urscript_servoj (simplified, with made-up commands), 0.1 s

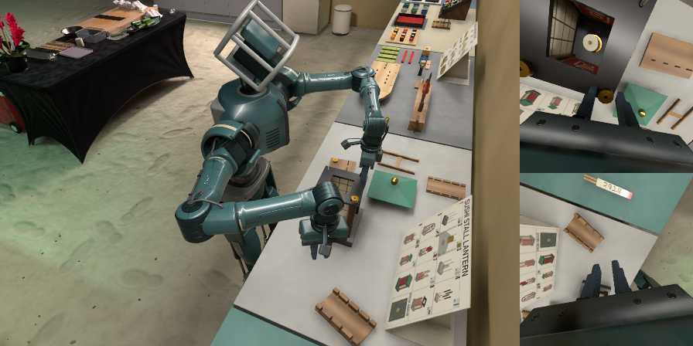R joints 123 75 -111 107 -79 98 -90, 399 -388 319, -1 1 -100, -86 -51 0, 21. L joints 95 27 -95 101 94 -86 -100, 435 65 235, 0 -1 -100, -10 99 -1, 35. Torso joints 483. Base. Camera 502 -935 1086, -33 67 -66, 91 41 -4
right: servoj([2.1436, 1.3160, -1.9460, 1.8664, -1.3741, 1.7046, -1.5656])
right: rq_move(207)
left: servoj([1.6526, 0.4632, -1.6522, 1.7647, 1.6397, -1.5078, -1.7413])
left: rq_move(174)
set_torso([0.483])
set_base([0.000, 0.000, 0.0000])

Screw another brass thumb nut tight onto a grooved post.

right: servoj([2.1461, 1.3146, -1.9441, 1.8642, -1.3721, 1.7077, -1.5662])
left: servoj([1.6529, 0.4646, -1.6472, 1.7687, 1.6379, -1.5097, -1.2072])
set_base([0.000, 0.000, -0.0003])
